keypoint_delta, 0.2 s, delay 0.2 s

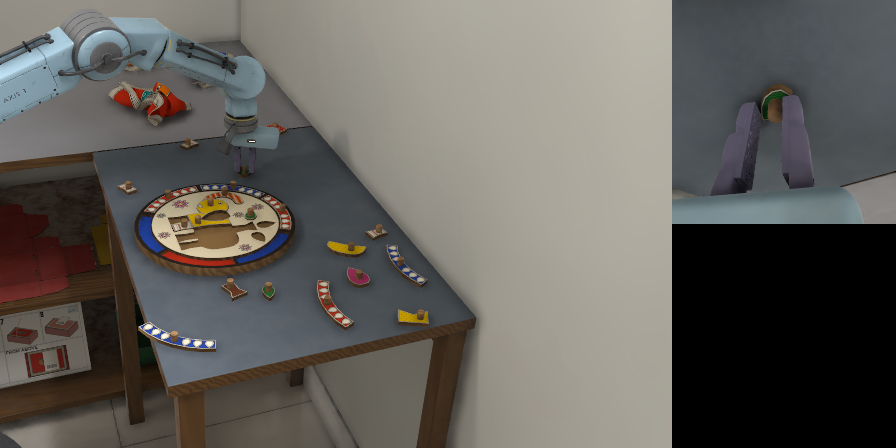R -154 807 1509, -1 100 0, -100 -1 5, 18. Base. Camera 831, 3 53 85, 100 -6 0

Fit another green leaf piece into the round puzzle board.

R500500500482499501518500499
